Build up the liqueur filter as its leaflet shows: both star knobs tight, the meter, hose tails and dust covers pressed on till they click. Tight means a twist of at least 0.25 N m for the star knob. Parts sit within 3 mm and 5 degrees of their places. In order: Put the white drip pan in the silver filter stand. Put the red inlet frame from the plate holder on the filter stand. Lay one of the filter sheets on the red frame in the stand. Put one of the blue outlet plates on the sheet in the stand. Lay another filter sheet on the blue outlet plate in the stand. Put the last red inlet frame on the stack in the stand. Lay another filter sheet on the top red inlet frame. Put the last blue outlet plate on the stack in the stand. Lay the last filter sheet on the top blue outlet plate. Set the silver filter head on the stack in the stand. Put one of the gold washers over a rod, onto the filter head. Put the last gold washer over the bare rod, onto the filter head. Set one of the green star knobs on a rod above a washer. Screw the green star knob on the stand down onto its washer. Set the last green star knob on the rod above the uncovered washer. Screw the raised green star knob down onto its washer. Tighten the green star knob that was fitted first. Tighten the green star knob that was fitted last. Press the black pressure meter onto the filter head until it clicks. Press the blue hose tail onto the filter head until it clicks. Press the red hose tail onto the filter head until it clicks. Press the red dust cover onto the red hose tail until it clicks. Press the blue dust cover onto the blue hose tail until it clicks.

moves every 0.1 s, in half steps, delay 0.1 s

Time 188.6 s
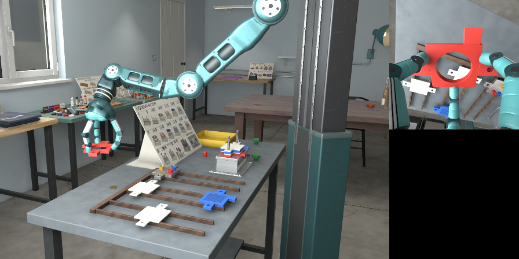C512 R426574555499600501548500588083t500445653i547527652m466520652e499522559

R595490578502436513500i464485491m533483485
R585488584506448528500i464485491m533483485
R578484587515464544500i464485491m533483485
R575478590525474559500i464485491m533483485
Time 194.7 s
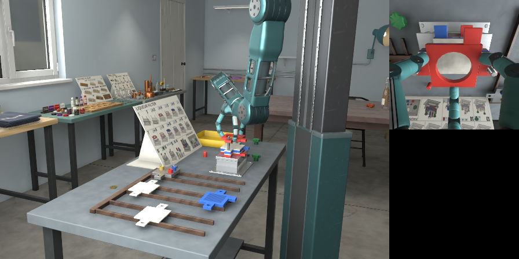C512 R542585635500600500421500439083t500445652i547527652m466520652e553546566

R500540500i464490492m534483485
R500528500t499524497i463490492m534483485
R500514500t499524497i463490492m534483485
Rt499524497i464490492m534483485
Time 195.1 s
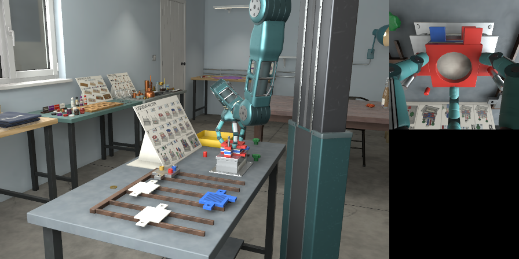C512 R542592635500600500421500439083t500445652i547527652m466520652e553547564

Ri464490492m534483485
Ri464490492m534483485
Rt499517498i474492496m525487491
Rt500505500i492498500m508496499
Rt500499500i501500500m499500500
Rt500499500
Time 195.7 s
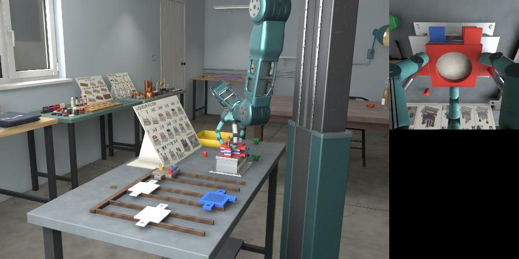C512 R542592635500600500421500439085t500444652i548528652m465520653e553547564

Rt500498500i501501500m499501500
Rt500498500i502501500m499501500
Rt500494500i505503500m493504500
Rt500487500i511506500m482511499
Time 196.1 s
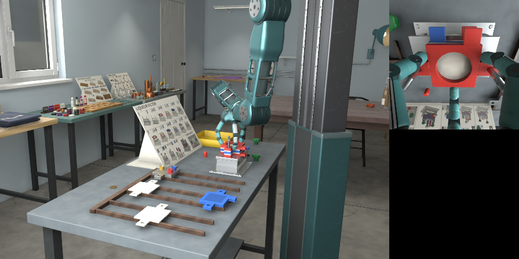C512 R542592635500600500421500439091t500441652i551529652m462522653e553547564

Rt500485500i514508500m476514499
Rt500487500m480511500
Rt500495500i505503500
Rt500501500i499500500
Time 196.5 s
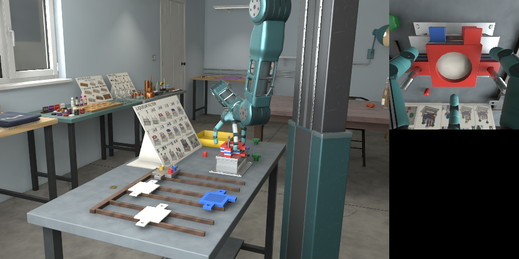C512 R542592635500600500421500439130t500425653i564537653m439535653e553547564

hold
Rt500502500
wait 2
R499498497500498500500
R490482485500494500500
R476470469500488500500
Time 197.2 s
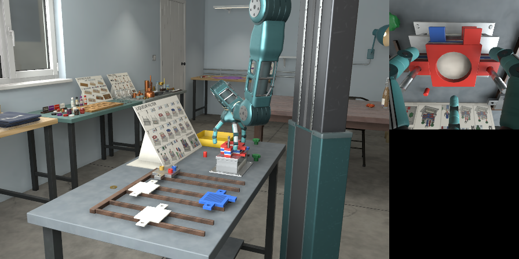C512 R541591634500600500422500438128t500428653i562536652m438536653e553547564

R453474439500478500500
R434486415500468500500
R425492399498462499500
R421492397497462501500
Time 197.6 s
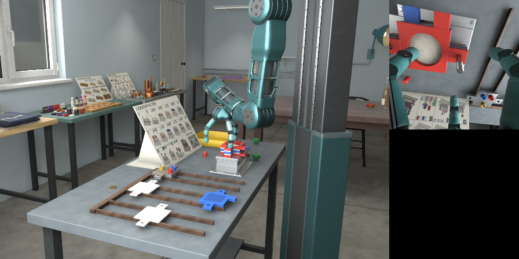C512 R528587618501600501437501423128t500428653i562536653m438536653e556548554

R421492397497462501500
R420494399499460502500
R416498399497460501500
R411502403496462503500
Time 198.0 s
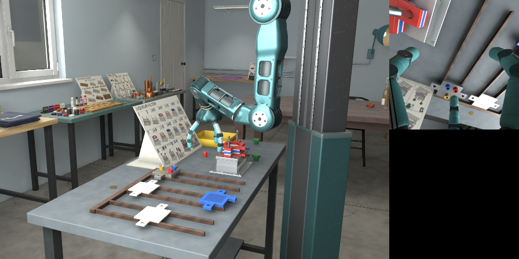C512 R512585596501600501461502408128t500428653i562536653m438536653e560548550

R406510409496464503500
R403518414497464501500
R396526422497466501500
R392534431497468501500
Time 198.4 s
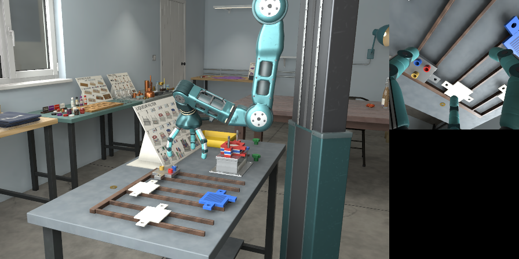C512 R492588578501600501486501401128t500428653i562536653m438536653e552547552

R391542440497470501500
R391548449498472504500
R397550459498476504500
R408546469499482502500
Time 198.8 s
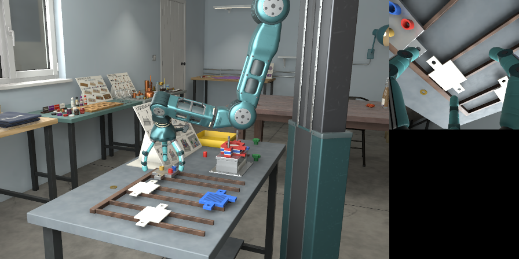C512 R470598567501600501506501400128t500428653i562536653m438536653e536545551

R430534479499488502500
R455522487499492502500
R479512493
R492504498499498502500
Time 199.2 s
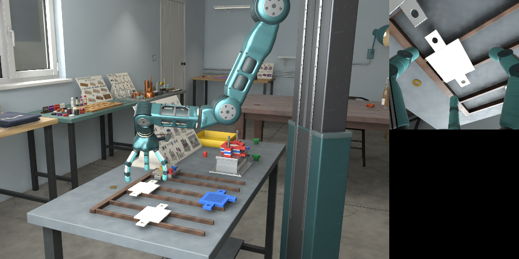C512 R459603564501600500513500401128t500428653i562536653m438536653e527542550

hold
hold
R500524500t500503500i497498500m502499500
R499548502t500508500i492496500m507496500
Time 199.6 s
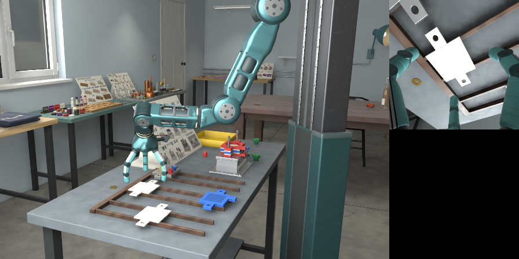C512 R459605564500600500513500401127t500428653i562536652m438536653e527541549

R500554500t500511500i490494500m510494500
R498546499t500510500i490494500m510494500
R498526499i490494500m510494500
Rt500504500i490494500m510494500
